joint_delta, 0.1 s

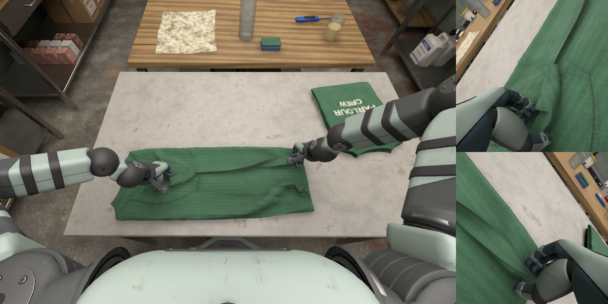R joints 107 31 18 108 15 24 -27, 448 -254 26, -21 0 -98, 98 0 -21, 29, tips 13 19 105, 18 61 105, 3 59 105, -11 60 102. L joints 75 63 68 123 39 37 -58, 366 219 32, -23 0 -97, -95 21 23, 38, tips 12 -14 105, 18 -65 105, 3 -65 105, -11 -62 103. Torso joints 827. Base. Head 0 62. Camera 119 0 721, 47 0 -88, 0 -100 0

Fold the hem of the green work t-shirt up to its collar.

R501500500503500502500504t500497500i500501500m500502500r501502500 L503497500500509495509503t501502500i500499500m500498499r501497499 B500500500 E500499
